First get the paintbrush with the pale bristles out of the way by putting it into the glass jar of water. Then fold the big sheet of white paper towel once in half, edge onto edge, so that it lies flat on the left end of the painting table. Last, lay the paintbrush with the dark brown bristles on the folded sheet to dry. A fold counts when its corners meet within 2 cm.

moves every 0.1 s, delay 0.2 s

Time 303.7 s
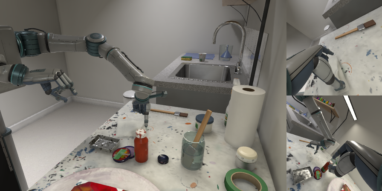C522 R432557398548587515583450526009t515528622i515567623m506537587r491532578l481532571e351478324 L497606447503600495510494401060t513506622i521396619m506466581r492469573l483468565e441524479

L520495542497513490500
L520496543497514489500
L520496543497514489500
L520496543497514489500
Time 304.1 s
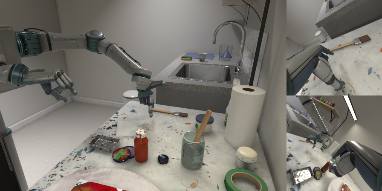C522 R432557398548587515583450526009t515528622i515567623m506537587r491532578l481532571e351478324 L506603464515598489491490401060t513506622i521396619m506466581r492469573l483468565e437522495

L519496540497513489500
L516497535498511490500
L512497526499508493500
L508498516499505496500
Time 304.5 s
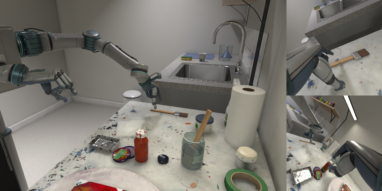C522 R432557398548587515583450526009t515528622i515567623m506537587r491532578l481532571e351478324 L515601481527594480470489405060t513506622i521396619m506466581r492469573l483468565e427522511

L504499507499503498500
hold
hold
hold
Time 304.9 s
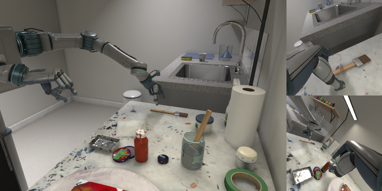C522 R432557398548587515583450526009t515528622i515567623m506537587r491532578l481532571e351478324 L518600487531592477462490408060t513506622i521396619m506466581r492469573l483468565e423523516

hold
L500501499
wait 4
Lt501501500i499500500m500499501
Lt502502500i497500500m500499503r500500501
Lt502503500i495500500m500498504r500500502l500500502
Lt502503500m500498504r499499503
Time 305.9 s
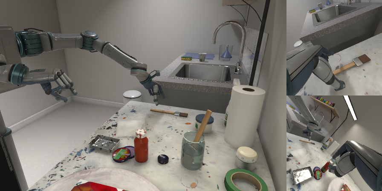C522 R432557398548587515583450526009t515528622i515567623m506537587r491532578l481532571e351478324 L518600487531592477462490408060t513506622i521396619m506466581r492469573l483468565e423523516

Lt501502500m500499503r499499503l500499502
Ll500499502
Ll500499502
Ll500500502
L499502501t500488500i499511503l500500502
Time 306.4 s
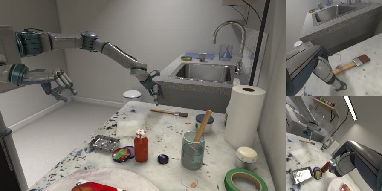C522 R432557398548587515583450526009t515528622i515567623m506537587r491532578l481532571e351478324 L518600487531592477462490408065t515510622i516396618m506464587r491468578l482468568e423523516

L497504502l500500502
L495507502t500490500i500510503
L495511502t500493496i500508497
L497516502500499500500t500490488i501513486
L501519501t500491488i501512484
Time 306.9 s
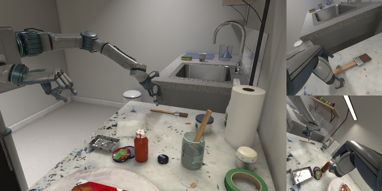C522 R432557398548587515583450526009t515528622i515567623m506537587r491532578l481532571e351478324 L517602487531592477462490408048t515498622i515407621m506464587r491468578l482468570e422523517

L504519499t501490488i502510487e505508493
L505517498t502488492i502510495
L504514498t501488494i501509498
L502508499t500498499i500503499
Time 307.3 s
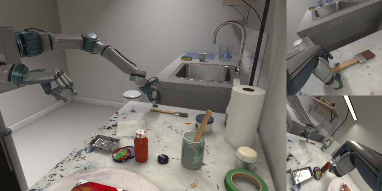C522 R432557398548587515583450526009t515528622i515567623m506537587r491532578l481532571e351478324 L517610488531592477463490408029t516486610i516422607m506464587r491468578l482468570e424525514

L501504500t500496499i501506498m500501498r500501497l501500499
Lt500500499i500501500m499500500r500501500l500500501
Lt500495498i500504499m500500498r500501498l501500499
Lt501497499i500500501m500499501r500500501l500499501
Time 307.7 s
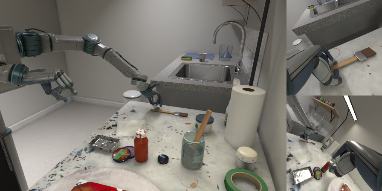C522 R432557398548587515583450526009t515528622i515567623m506537587r491532578l481532571e351478324 L518614487531592477463490408016t517478605i517430605m506464586r491468578l482468570e426527512

L500500500i500503500m500500501r500500499
Lt500501501i500499501r501500500
Lt500500501m500500501
hold
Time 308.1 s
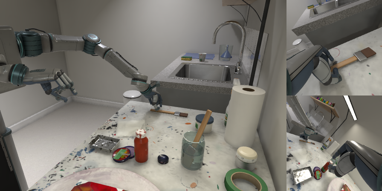C522 R432557398548587515583450526009t515528622i515567623m506537587r491532578l481532571e351478324 L518614487531592477463490408010t518473604i518433605m506464586r491469578l482468570e426527512

hold
Lr499500500
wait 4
L500501500
L500504501500501500500
L500505501
L500505501
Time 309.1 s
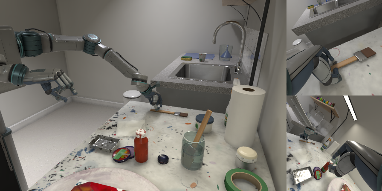C522 R432557398548587515583450526009t515528622i515567623m506537587r491532578l481532571e351478324 L518614487531592477463490408011t517473605i518431605m506464587r491469578l481467570e426527512

L500506500
L500506500
L500505500
L500505500
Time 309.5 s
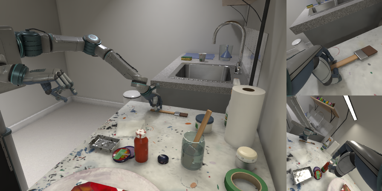C522 R432557398548587515583450526009t515528622i515567623m506537587r491532578l481532571e351478324 L518617487531592477462490408011t517473605i518431605m506464587r491469578l481467570e426528511

L500506500
L500506500
L500500500
hold
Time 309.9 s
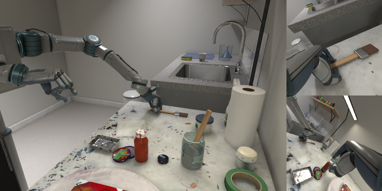C522 R432557398548587515583450526009t515528622i515567623m506537587r491532578l481532571e351478324 L519619488531592477463490408010t517473605i518432605m506464587r491469578l481467570e427528510

hold
hold
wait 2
Lt500499499i500501500
Lt500495500i500505500
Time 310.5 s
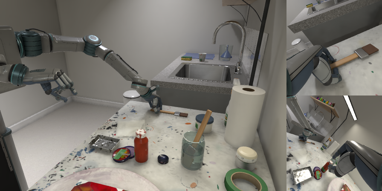C522 R432557398548587515583450526009t515528622i515567623m506537587r491532578l481532571e351478324 L518619487531592477462490408010t517473604i518431605m506464587r491469578l481467570e427528510

Lt500495500
Lt500496500i501505499
Li501505499
Lt500499500i501505499
Lt500502499i500501499
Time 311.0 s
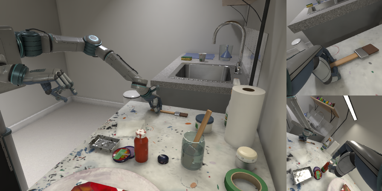C522 R432557398548587515583450526009t515528622i515567623m506537587r491532578l481532571e351478324 L518619487531592477462489408003t517468604i518437605m506464587r491469578l481467570e427528510

L500501500t500499498i500502498m500500498r500500498l501500499
L500502500t501495497i501504497m500502496r501501496l501501497
L500502500t501494497i501506497m500502496l502501496
L500502500t500495498m500502496r500501496l502501496
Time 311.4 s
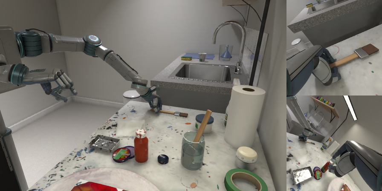C522 R432557398548587515583450526009t515528622i515567623m506537587r491532578l481532571e351478324 L518619487531592477462489408002t518469603i519439604m506464586r491469577l482467569e427528510

Lt500494498i501507497m500502496r500501496l502500496
L500502500500501500500m500501496r500501496l501501496
L500503501m500501496r500501496l501501496
L500503501500500500500m500501496r500501496l500501496
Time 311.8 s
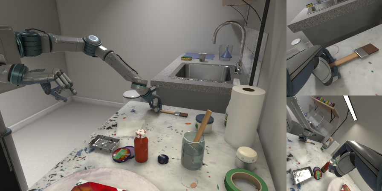C522 R432556398548587515583450526009t515528622i515567623m506537587r491532578l481532571e351478324 L518619487531592477462489408000t518467603i519439604m506467581r492470573l483469564e427529510

Lm500501496r500501496
Lm500501496r500501496l500500497
Lm500501496r500501496
hold
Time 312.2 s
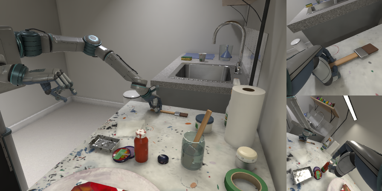C522 R432557398548587515583450526009t515528622i515567623m506537587r491532578l481532571e351478324 L518619487531592476462489408000t518467604i519439604m507468576r492472568l483470559e427529510

L501501500m500500497r500500497
L501500500
L500499501
L498494500m500499498r500499498
L496485498
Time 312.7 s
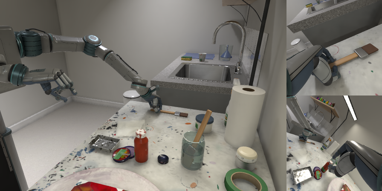C522 R432557398548587515583450526009t515528622i515567623m506537587r491532578l481532571e351478324 L518619487531592476462489408000t518467604i519439604m507468571r492472565l483470557e427528510

L490478493
L482475489499500500500
L474479483498500499500
L467485477498500499500
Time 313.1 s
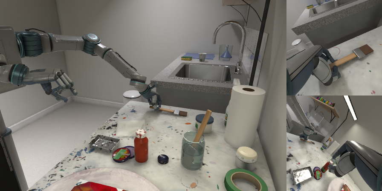C522 R432557398548587515583450526009t515528622i515567623m506537587r491532578l481532571e351478324 L516613486531592477462490408000t518467605i519440604m507468569r492471565l483470557e425526514

L463491473497500499500
L461494472497500499500
L460497472497500499500
L462499473t499494495r499500498
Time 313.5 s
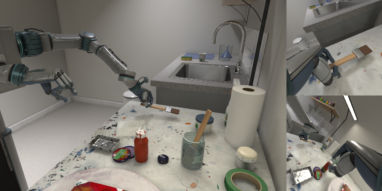C522 R432557398548587515583450526009t515528622i515567623m506537587r491532578l481532571e351478324 L503606477532591474462487408000t518467605i519440604m507468569r492471565l483470557e419524520

L463501473498501500500
L465503474
L466504476
L467505476
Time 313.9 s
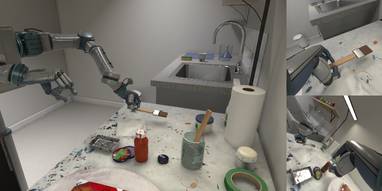C522 R432557398548587515583450526009t515528622i515567623m506537587r491532578l481532571e351478324 L486605465534589471461485409000t518466605i519440604m507468569r492472564l483470557e416524522

L468505476
L469506478
L473508482e510507488
L478509486
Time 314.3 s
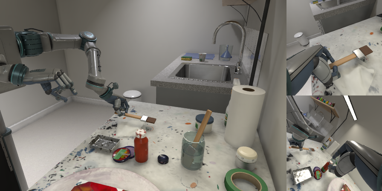C522 R432557398548587515583450526009t515528622i515567623m506537587r491532578l481532571e351478324 L469607454533589470461484409000t518466605i519439604m507468569r492472564l483470557e421525518

L485508490
L492506495
L495504498
hold
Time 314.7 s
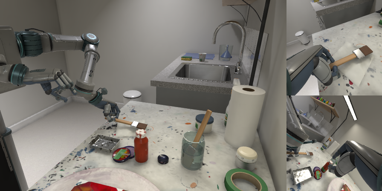C522 R432557398548587515583450526009t515528622i515567623m506537587r491532578l481532571e351478324 L461610448533589470461484409000t518466605i519439604m507468569r492472564l483470557e423526515

hold
hold
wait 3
Li501506498
hold
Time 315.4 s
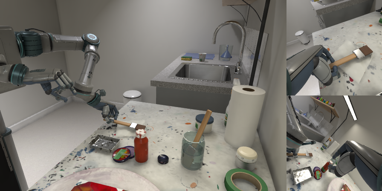C522 R432557398548587515583450526009t515528622i515567623m506537587r491532578l481532571e351478324 L460611448533590470461484409000t518466605i519439604m507468569r492472564l483470557e424527515

hold
L500501500499500499500
L500503500498501498500
L500506500498502498500
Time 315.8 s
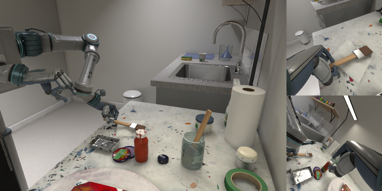C522 R432557398548587515583450526009t515528622i515567623m506537587r491532578l481532571e351478324 L460611448533589470461484409000t518466605i519439604m507468569r492472564l483470557e424527515

L499508499497502497500
L499509499
L499508500499501499500
L500506500499501499500
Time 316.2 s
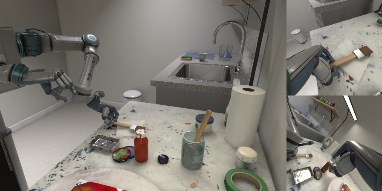C522 R432557398548587515583450526009t515528622i515567623m506537587r491532578l481532571e351478324 L460614447536587466458482411000t518466605i519439604m507468569r492472564l483470557e423528515

L501504500
hold
hold
hold
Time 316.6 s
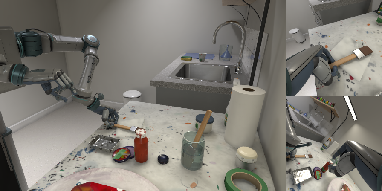C522 R432557398548587515583450526009t515528622i515567623m506537587r491532578l481532571e351478324 L460617447536586465457482411000t518466605i519439604m507468569r492472564l483470557e423528515

hold
L500501500
L499503500
L499504499
L500504499
L500505500500500501500
L500500500500500500500
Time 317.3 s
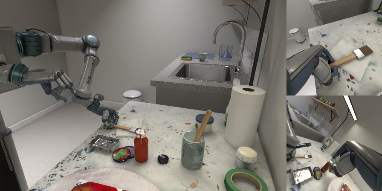C522 R432557398548587515583450526009t515528622i515567623m506537587r491532578l481532571e351478324 L460618447536586465457482411000t518466605i519439604m507468569r492472564l483470557e424529514

hold
hold
hold
hold
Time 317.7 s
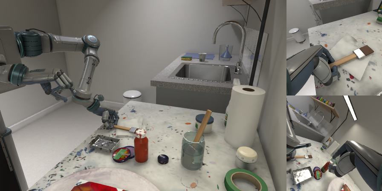C522 R432557398548587515583450526009t515528622i515567623m506537587r491532578l481532571e351478324 L460618447536586465457482411000t518466604i518439605m507468569r492472564l483470557e424529514

hold
hold
L500498501500500501500
L500496501
L500492500
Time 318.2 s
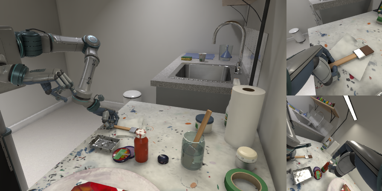C522 R432557398548587515583450526009t515528622i515567623m506537587r491532578l481532571e351478324 L460618447536586465457482411000t518466604i518439605m507468569r492472564l483470557e424529514

L500488499
L500484500500503500500
L501481502500506500500
L502482506500512500500
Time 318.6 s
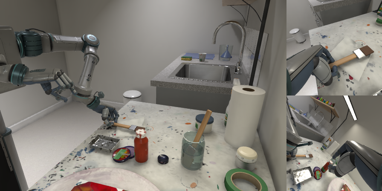C522 R432557398548587515583450526009t515528622i515567623m506537587r491532578l481532571e351478324 L460614447535587464457481412000t518466604i518439605m507468569r492472564l483470557e423528515

L503485510500517500500
L504491516500522499500
L505496520500525500500
L507499521499526500500
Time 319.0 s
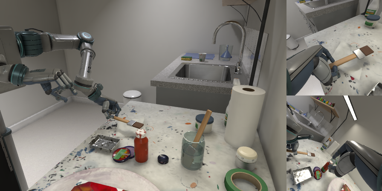C522 R432557398548587515583450526009t515528622i515567623m506537587r491532578l481532571e351478324 L461607450527587458440482422000t518466604i518439605m507468569r492472564l483470557e414525524

L510500520499526500500
L512502518499527500500
L515503516499527500500
L516503515500526500500
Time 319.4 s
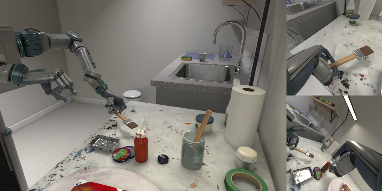C522 R432557398548587515583450526009t515528622i515567623m506537587r491532578l481532571e351478324 L463607458508587451415481452000t518466604i518439605m507468569r492472564l483470557e394524535

L516504514500525499500
L514505510499520499500
L510507507499515500500
L505507504500508500500
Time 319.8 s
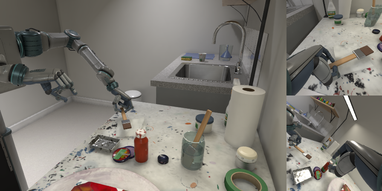C522 R432557398548587515583450526009t515528622i515567623m506537587r491532578l481532571e351478324 L470608465490586451403481487000t518466604i518439605m507468569r492472564l483470557e391522536

L502505501500503499500
L500503500
hold
hold
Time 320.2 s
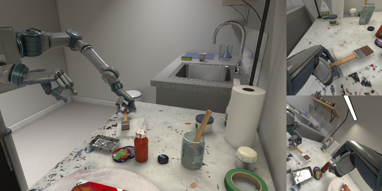C522 R432557398548587515583450526009t515528622i515567623m506537587r491532578l481532571e351478324 L471611466485586452402482498000t518466604i518439605m507468569r492472564l483470557e394522535

L500500500
hold
L500501500
L500502500
L500504500
L499507500
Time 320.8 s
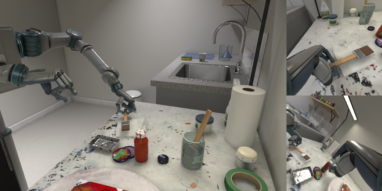C522 R432557398548587515583450526009t515528622i515567623m506537587r491532578l481532571e351478324 L472611466485586452402482498000t518466604i518439605m507468569r492472564l483470557e394522535

L499509499500501500500
L500510500t499494494
L500508500
L500505500
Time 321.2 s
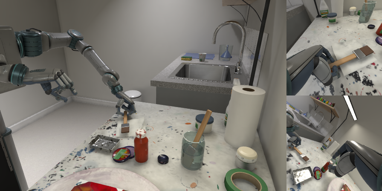C522 R432557398548587515583450526009t515528622i515567623m506537587r491532578l481532571e351478324 L471615466485586452402482499000t518466604i518439605m507468569r492472564l483470557e396522534

L500503500
hold
hold
hold
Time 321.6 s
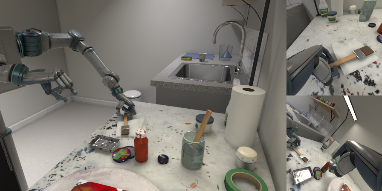C522 R432557398548587515583450526009t515528622i515567623m506537587r491532578l481532571e351478324 L471617466485586452402482499000t518466604i518439605m507468569r492472564l483470557e397523534

L500501500
L500502500
L500503500
L500504500
L500505500
L500505500
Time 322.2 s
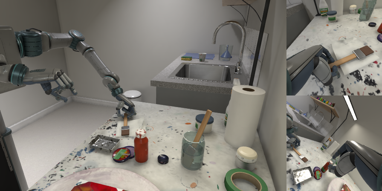C522 R432557398548587515583450526009t515528622i515567623m506537587r491532578l481532571e351478324 L471618466485586452402482499000t518466604i518439605m507468569r492472564l483470557e398523533

L500499500
L500499500
hold
hold
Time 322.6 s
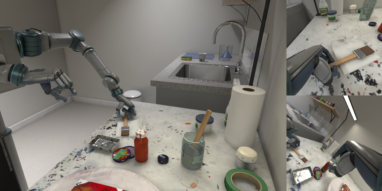C522 R432556398548587515583450526009t515528622i515567623m506537587r491532578l481532571e351478324 L471618466485586452402482498000t518466604i518438605m507468569r492472564l483470557e398523533

hold
hold
L501498500
L501496500
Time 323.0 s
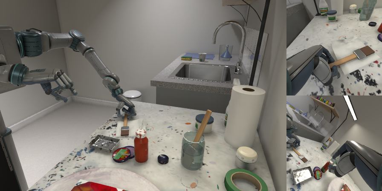C522 R432557398548587515583450526009t515528622i515567623m506537587r491532578l481532571e351478324 L471618466485586452402482499000t518466604i518438605m507468569r492472564l483470557e398523533

L502491500
L504487500
L508487501
L513489501
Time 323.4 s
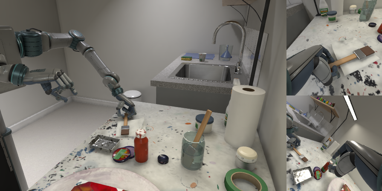C522 R432557398548587515583450526009t515528622i515567623m506537587r491532578l481532571e351478324 L472616466485586452402482499000t517466604i518438605m507468569r492472564l483470557e397523534

L519492501
L524495502
L525499503
L522502502
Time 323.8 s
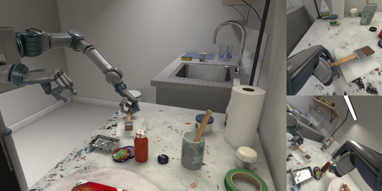C522 R432557398548587515583450526009t515528622i515567623m506537587r491532578l481532571e351478324 L477612466485586452402482499000t517466604i518438605m507468569r492472564l483470557e399523533

L516505502
L510507501
L506506501
L503504501
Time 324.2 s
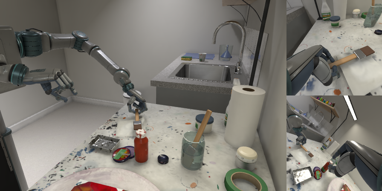C522 R432557398548587515583450526009t515528622i515567623m506537587r491532578l481532571e351478324 L487612467484586452402481499000t517466604i518438605m507468569r492472564l483470557e405524530

hold
hold
L500500499t499495496
hold
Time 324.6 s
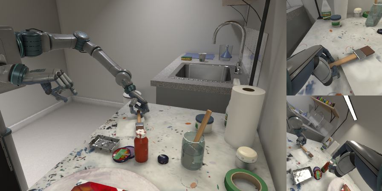C522 R432557398548587515583450526009t515528622i515567623m506537587r491532578l481532571e351478324 L488614467485586452402482499000t517466604i518438605m507468569r492472564l483470557e407524529

hold
L500502500
L501504500
L501505500500499500500
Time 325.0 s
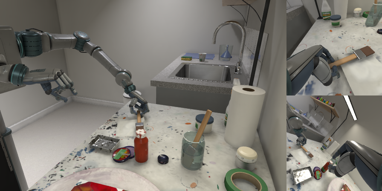C522 R432557398548587515583450526009t515528622i515567623m506537587r491532578l481532571e351478324 L488614467485586452402482499000t517466604i518438605m507468569r492472564l483470557e407524529

L501505500
L501505500
L502504500
L502504500
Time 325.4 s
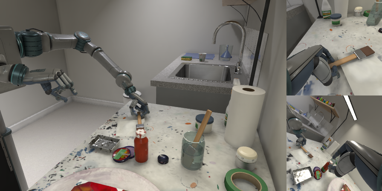C522 R432557398548587515583450526009t515528622i515567623m506537587r491532578l481532571e351478324 L489616467485586452402482498000t517466604i518438605m507468569r492472564l483470557e408525528

L501505500
hold
hold
L500500500
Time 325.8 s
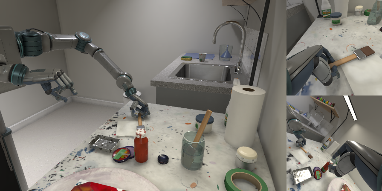C522 R432557398548587515583450526009t515528622i515567623m506537587r491532578l481532571e351478324 L489618467485586452402482498000t517466604i518438605m507468569r492472564l483470557e409525527

hold
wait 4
L500498500
L500496501
L498492501
